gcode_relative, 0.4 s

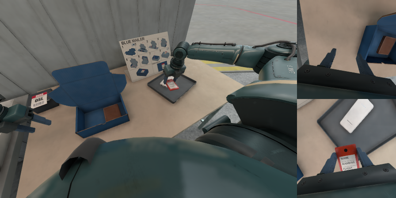R 468 -385 129, 20 -3 -98, -15 -99 0, 59. L 476 289 138, 7 -21 -98, -7 -98 20, 60. Base. Head -28 50. Camera 97 -36 535, 57 -30 -77, -47 -88 0

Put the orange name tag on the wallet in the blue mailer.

T1 G91 G1 X9.7 Y89.9 Z5.6 A-0.1 B-0.1 C1.2 S51.2
